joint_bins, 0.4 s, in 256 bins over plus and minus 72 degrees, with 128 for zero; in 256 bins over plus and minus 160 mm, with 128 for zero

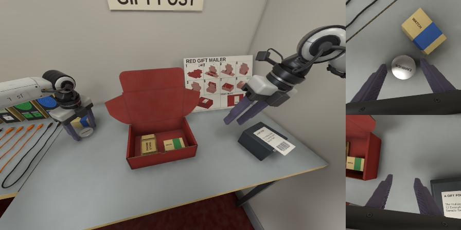R joints 115 73 -96 116 -73 84 -139, 425 -280 147, 19 25 -95, 7 -97 -24, 51. L joints 98 42 -105 74 -94 84 -84, 581 344 22, 9 19 -98, 90 -44 0, 80. Torso joints 254. Base. Head -9 40. Camera 154 -13 433, 76 -11 -64, -15 -99 0

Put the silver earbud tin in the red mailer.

128 128 128 128 128 128 128 102 127 128 128 128 128 127 128 148 128 128 128 128 128 128
